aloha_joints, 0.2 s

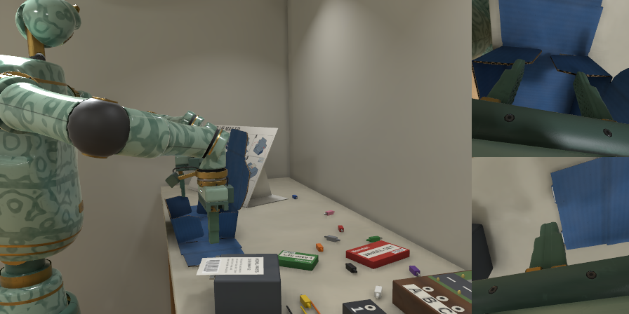R joints 85 53 -92 104 109 -96 78, 473 -270 868, -1 0 -100, -5 100 0, 0. L joints 79 31 -81 102 110 -113 13, 471 121 887, 2 1 -100, 100 -5 2, 64. Torso joints 301. Base. Camera 363 -1134 1165, 19 97 -14, 98 -19 -3
[1.382, 0.549, -1.409, 1.787, 1.914, -1.973, 0.231, 0.58, 1.492, 0.926, -1.601, 1.814, 1.899, -1.682, 1.369, 0.00, 0.301, 0.000, 0.000, 0.000]

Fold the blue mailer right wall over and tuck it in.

[1.360, 0.542, -1.409, 1.756, 1.905, -1.962, 0.204, 0.59, 1.490, 0.928, -1.600, 1.802, 1.896, -1.678, 1.378, 0.00, 0.300, 0.000, 0.000, 0.000]
